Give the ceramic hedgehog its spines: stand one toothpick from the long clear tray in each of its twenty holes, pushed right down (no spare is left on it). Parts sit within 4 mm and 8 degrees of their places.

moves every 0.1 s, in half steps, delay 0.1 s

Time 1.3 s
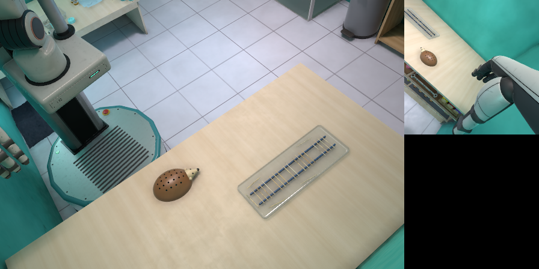C556 R364660357500600501573501432136t521485675i530648677m506649678r482650673l460647646e337576477

hold
Ri499500500m500498500
Ri497500500m500473498r500485502l500497502
Ri494500500m501437479r501441491l502469509
Ri493500499m502422446r502416458l509424494
Rm503443439r503428424l511413455
Rm502476455r501466433l506444432
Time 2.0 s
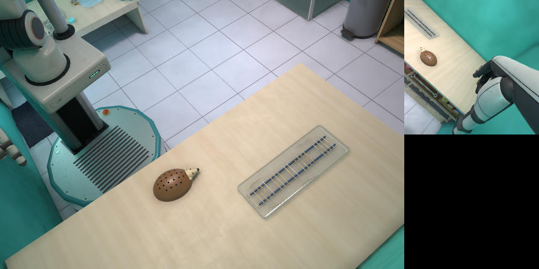C556 R364660357500600501573501432104t521484675i523646677m507574641r484574648l466590651e337576477

Rm501495482r501493464l502483451
R500500500m500498491r501500491l501500480
Rm500500494r501500497l501502494
Rr501501498 B501502500
Rl500501496 B504506500
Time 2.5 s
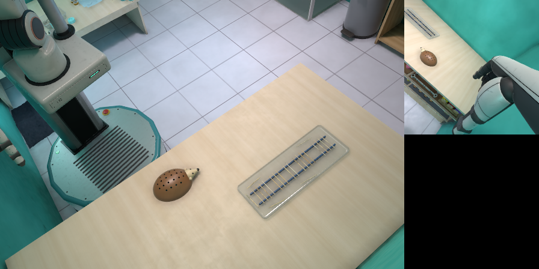C556 R364660357500600501573501432097t521484675i522643678m508562607r486557594l470555587e337576477

B507512500
B511518500
B514524500
B518530500
B521535500
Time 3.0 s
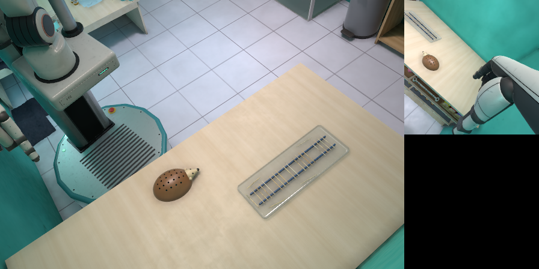C556 R374660360500600501573500432097t521484675i522643678m509562606r486557593l470555585e345576479

B524540500
B526544500
B529549500
B531552499
B533555499
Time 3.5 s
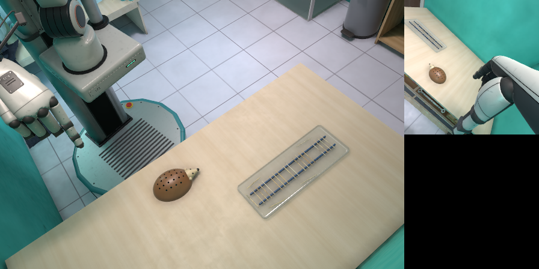C556 R401660368500600501573501432097t521484675i522643678m509562606r486557593l470555585e371576487

B535558500
B535559500
B537562500
B537562500
B537563500
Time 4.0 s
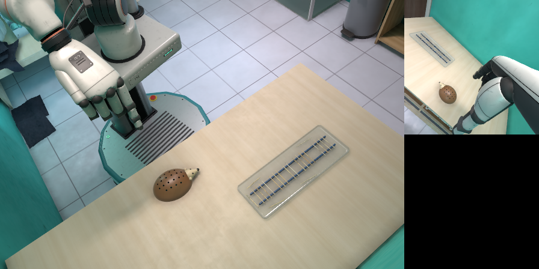C556 R437660378500600501573500432097t521484675i522643678m509562606r486557593l470555585e406576497

B536561500
B536559500
B535558499
B534557499
B532554500
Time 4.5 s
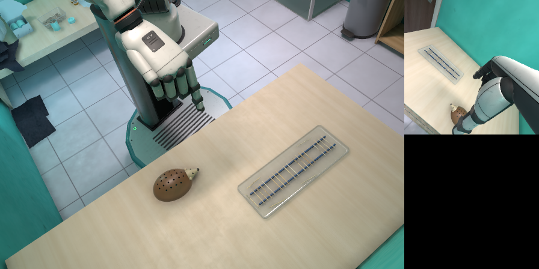C556 R474660389500600501573501432097t521484675i522643678m509562606r486557593l470555585e443576508

B530550500
B527545500
B525542500
B522536500
B519531500
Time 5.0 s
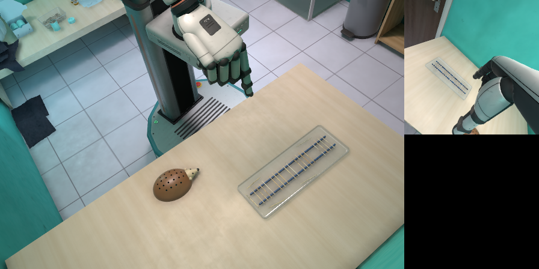C556 R502660397500600501573501432097t521484675i522643678m509562606r486557593l470555585e473576517

B515526500
B512520500
B508514500
B505508500
hold
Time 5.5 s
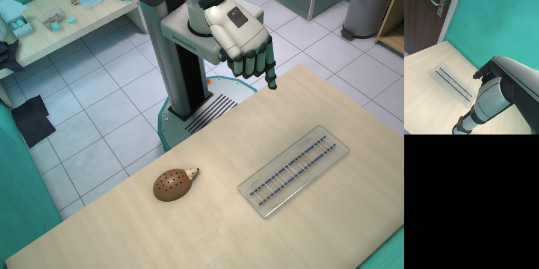C556 R515660401500600501573501432097t521484675i522643678m509562606r486557593l470555585e487576521

hold
hold
hold
hold
R499502482498514499500t500504501i499497500
R499506464496528498500t500510501i499492500
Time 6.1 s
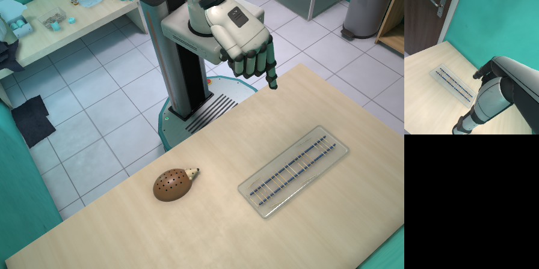C556 R515660401500600501573501432097t521484675i522643678m509562606r486557593l470555585e488576521

R499518458496534500500t500514501i500492500
R500530456496538500500t500513500i500493498
R500538456494538499500t500512500i500493499
R499540455493538501500t500513500i500489500
R498540457493536501500t500513500i500487500
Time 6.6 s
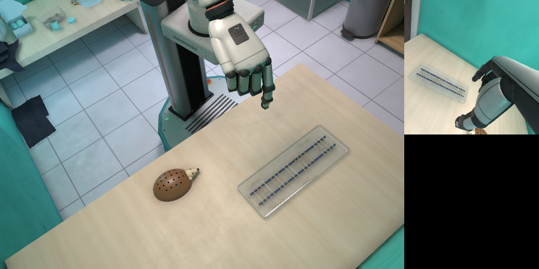C556 R515666390500600499549499413073t522502676i521630678m509562606r486557593l470555585e488576517

R500540461493534501500t500512500i500488500
R501536465493530501500t500510500i500489496
R502532468494526499500t500509495i500491493
R500530471494524499500t500508491
R499530473495522502500t500502498i500497495
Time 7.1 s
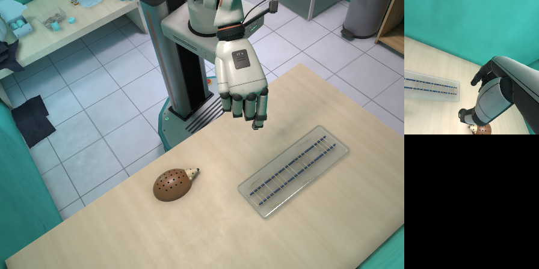C556 R515676379499600496520496402045t522520676i521611674m509562606r486557593l470555585e489576509

R501528474495522502500t500498503i500499497
R501528474496522500500t500498504
R501528474496522500500t500503495
R499530473496522500500t500503499i500496499m500500499
R500534471496524500500t500498501i499500500
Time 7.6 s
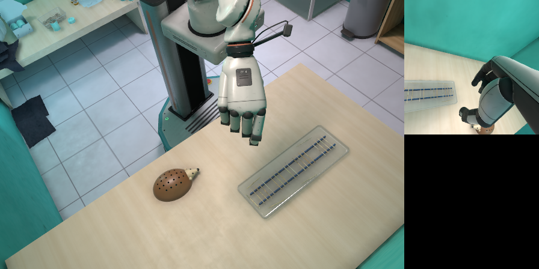C556 R515685371498600493499493400041t522522673i521608669m509562606r486557593l470555585e491577500

R499538469496528500500t500501496i500501500
R500544462495532502500t500501495
R500548456495534502500t499503494
R501552454495536502500m500500501
R501556454495538502500
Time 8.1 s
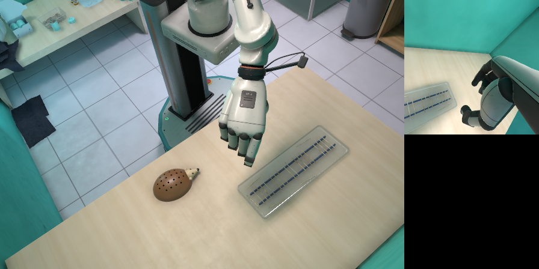C556 R514696362496599491472490404039t522525668i521608669m509562605r486557593l470555585e496581486

R499558453493538501500
R499558453493536501500
R499562455495536502500
R499566458496536500500
R502560468496528500500
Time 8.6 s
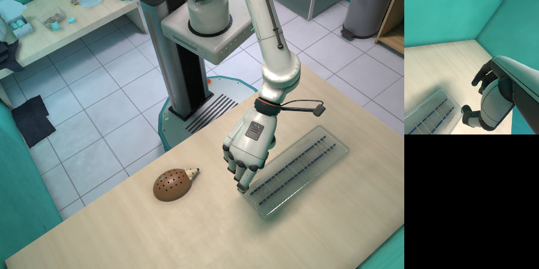C556 R514712349492599489441487420038t521526667i521608669m509562606r486557593l470555585e506593465

R499550478495520502500
R498528490
R498508499497504501500
R499498502
hold
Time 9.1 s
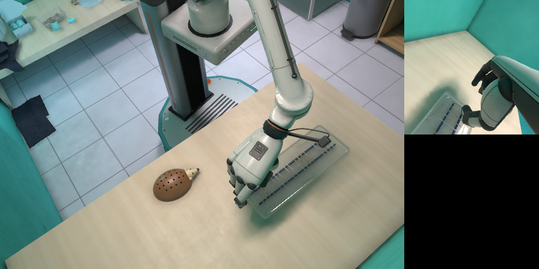C556 R514722343490599488429484431038t521526667i521608669m509562606r486557593l470555585e511602455

hold
hold
R501496503
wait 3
R499500502
R497504501
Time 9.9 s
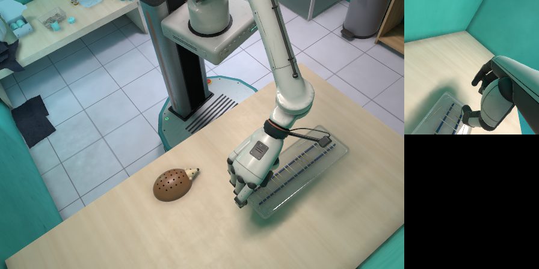C556 R514722343490599488429484431038t521526667i521608669m509562606r486557593l470555585e511602455

R497508501
R497510501
R498510499
R498508499
R498508499
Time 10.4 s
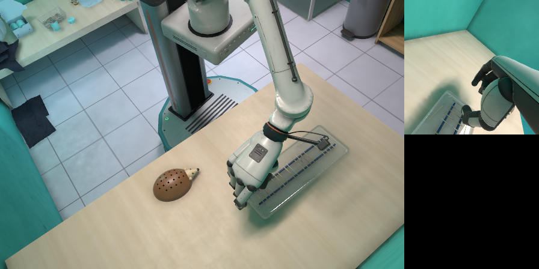C556 R514725343490599488429484431038t521526667i521608669m509562606r486557593l470555585e511603454

R497508501
R497510501
R497510501
R498510499
R498508499
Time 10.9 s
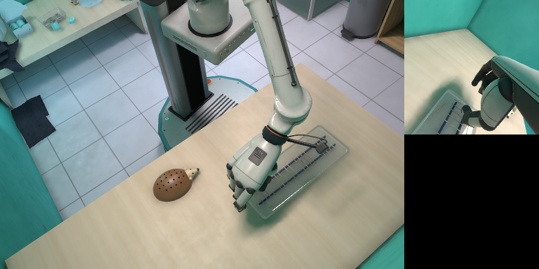C556 R513728342490599488429484431038t521526667i521608669m509562606r486557593l470555585e511605453

R498508499
R497508501
R497510501
R497510501
R500510500
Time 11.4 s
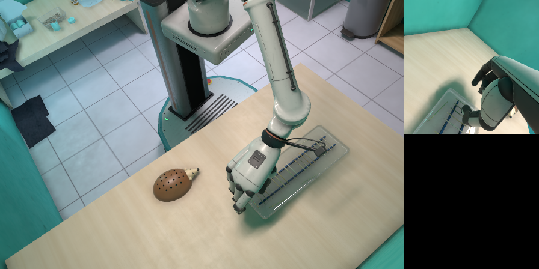C556 R513731342490599488429484431038t521526667i521608669m509562606r486557593l470555585e512607451

R500508500
R499506502
R499502502
R499502502
R499502502
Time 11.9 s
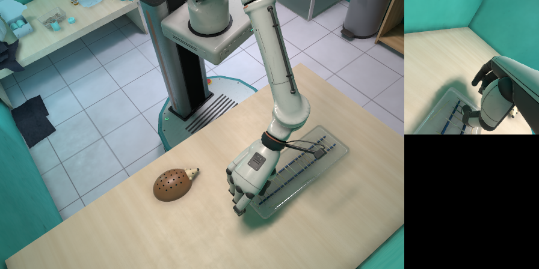C556 R513733342490599488429484431038t521526667i521608669m509562606r486557593l470555585e512608450

R499502502
R499502502
R499502502
R499502502
R499502502
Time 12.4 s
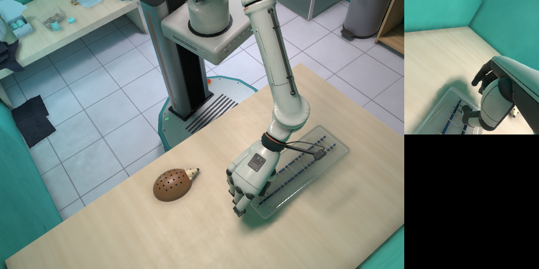C556 R513735341490599488429484431038t521526667i521608669m509562606r486557593l470555585e512609450

R499502502
R499502502
R499502502
R499498502t500499501
hold
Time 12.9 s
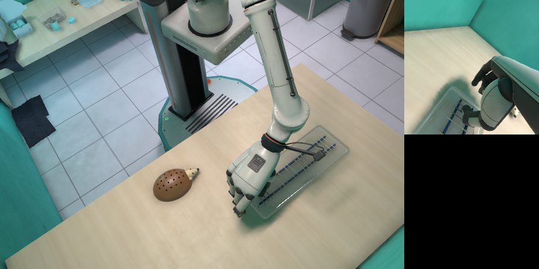C556 R513735341490599488429484431038t521526667i521608669m509562606r486557593l470555585e512609449

hold
hold
hold
Rt500498500
hold
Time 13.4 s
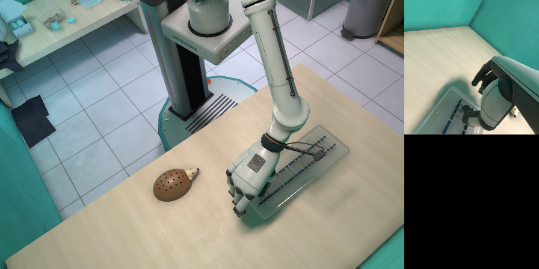C556 R513735341490599488429484431038t521526668i521608669m509562606r486557593l470555585e512609449

hold
R497498501
R494498499
R493500497
R495498497
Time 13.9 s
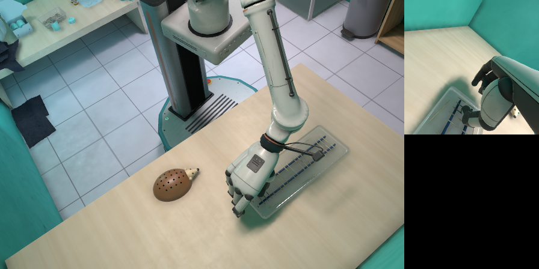C556 R512735341490599488429484431040t521524667i521608669m509562606r486557593l470555585e512609449

R496496498t500501500
R496494498
hold
R498496499
R497496501
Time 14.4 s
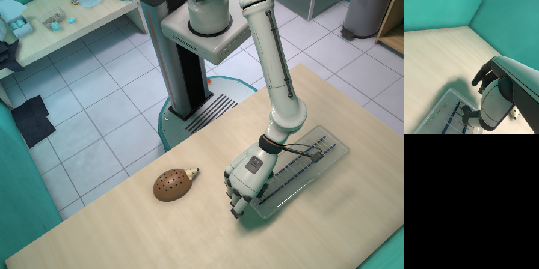C556 R511735340490599488429484431039t521525668i521608669m509562606r486557593l470555585e511609449

hold
hold
R502494501
R501490503
R501486503
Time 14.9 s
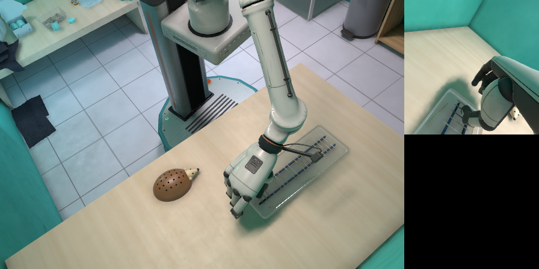C556 R511734340490599488429484431039t521525667i521608669m509562606r486557593l470555585e511609449

R501482503
R499484502
hold
hold
hold
R502500505501500498500t500503495i500496494
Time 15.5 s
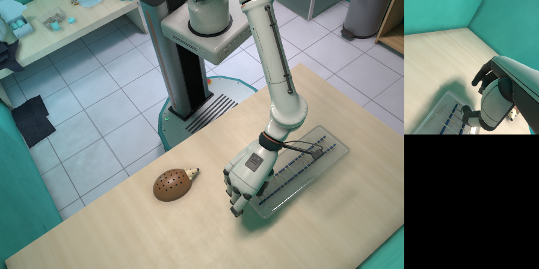C556 R511732340490599488429484431039t521525667i521608669m509562606r486557593l470555585e511607450

R503500508501500494500t501505491i501495491
R501500507501502494500t501505491i501495491
R501500507503502495500t502504492i502496493
R501504507503502495500t501504495i501496496
R500502509t501503497i501496498
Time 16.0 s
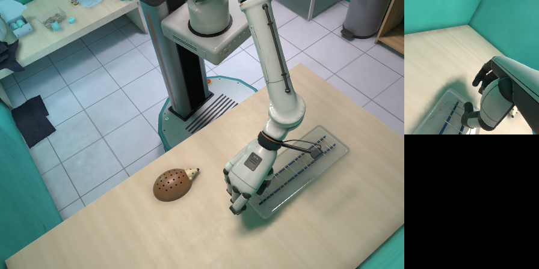C556 R512732342494599489428488432029t523531656i523601657m509562606r486557593l470555585e510607451

R500502509500502496500t500503499i500495500
R503500508501502494500t501502500i501495500
R501502507503502495500t501502500i501495500
R501502507503502495500t501505500i501495500
R501502507i500495500
